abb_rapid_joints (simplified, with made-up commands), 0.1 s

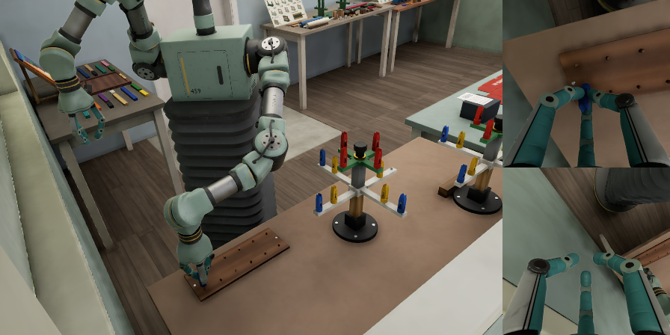R joints 151 -17 145 126 28 54 39, 370 -300 363, 0 0 -100, 37 93 0, 26, tips 0 -21 146, 18 10 146, -19 10 147. L joints 64 8 -74 56 -149 102 167, 588 61 46, 0 0 -100, -89 46 0, 7, tips 0 10 145, 11 -5 146, -10 -5 146. Torso joints 413. Base. Camera 1203 400 829, -81 -21 -55, -18 98 -10
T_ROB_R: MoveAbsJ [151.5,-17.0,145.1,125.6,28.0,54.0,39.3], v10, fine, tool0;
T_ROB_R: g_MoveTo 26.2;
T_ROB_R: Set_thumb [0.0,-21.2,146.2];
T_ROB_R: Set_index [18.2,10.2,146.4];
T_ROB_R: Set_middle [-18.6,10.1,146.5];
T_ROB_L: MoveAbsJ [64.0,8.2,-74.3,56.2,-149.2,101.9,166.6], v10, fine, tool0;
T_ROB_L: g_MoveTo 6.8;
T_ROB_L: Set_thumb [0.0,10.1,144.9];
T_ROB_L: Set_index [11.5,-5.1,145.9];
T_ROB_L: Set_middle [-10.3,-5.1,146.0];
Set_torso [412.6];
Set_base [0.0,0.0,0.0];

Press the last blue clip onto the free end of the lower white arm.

T_ROB_R: g_MoveTo 25.8;
T_ROB_R: Set_thumb [0.0,-21.3,146.2];
T_ROB_R: Set_index [18.2,10.4,146.4];
T_ROB_R: Set_middle [-18.8,10.3,146.7];
T_ROB_L: g_MoveTo 0.0;
T_ROB_L: Set_thumb [0.0,-2.5,138.2];
T_ROB_L: Set_index [-10.3,5.1,131.3];
T_ROB_L: Set_middle [10.9,6.3,130.7];
